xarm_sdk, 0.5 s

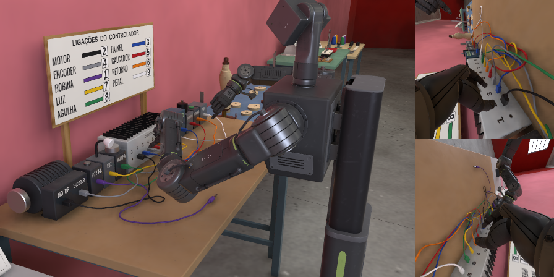R 450 -369 170, 58 5 -81, -9 100 0, 14, tips 12 21 104, 13 58 105, 6 36 62, -8 34 55, -18 33 50. L 591 -132 104, 72 -2 -69, 1 100 -2, 19, tips 13 -17 104, 13 -62 105, 6 -36 62, -9 -34 55, -18 -34 49. Base. Camera -153 1185 652, 36 -87 -33, -92 -38 2
right.set_servo_cartesian([450.4, -368.5, 169.6, -179.9, 35.5, -174.7])
right.set_gripper_position(145)
right.move_thumb(12.5, 20.7, 104.4)
right.move_index(12.7, 57.7, 105.4)
right.move_middle(5.7, 36.3, 61.7)
right.move_ring(-8.3, 33.6, 55.5)
right.move_little(-18.1, 33.0, 50.0)
left.set_servo_cartesian([591.3, -131.8, 104.5, -177.9, 46.4, -178.8])
left.set_gripper_position(205)
left.move_thumb(12.9, -17.3, 104.5)
left.move_index(13.0, -62.3, 105.0)
left.move_middle(5.7, -36.3, 61.8)
left.move_ring(-8.8, -34.2, 55.4)
left.move_little(-18.5, -33.7, 49.1)
base.move(0.0, 0.0, 0.0)

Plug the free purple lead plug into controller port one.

right.set_servo_cartesian([450.3, -368.7, 169.6, -179.8, 35.5, -174.7])
right.set_gripper_position(149)
right.move_thumb(12.6, 20.7, 104.4)
right.move_index(12.5, 56.9, 105.3)
right.move_middle(5.7, 36.4, 61.9)
right.move_ring(-8.3, 33.5, 55.5)
right.move_little(-17.6, 33.2, 49.5)
left.set_servo_cartesian([520.3, -104.6, 122.5, -178.3, 45.8, -195.9])
left.set_gripper_position(196)
left.move_thumb(12.9, -17.4, 104.5)
left.move_index(13.0, -61.5, 105.0)
left.move_middle(5.7, -36.4, 61.9)
left.move_ring(-8.8, -34.2, 55.5)
left.move_little(-18.2, -33.5, 48.8)
base.move(-0.1, 0.1, 0.0)
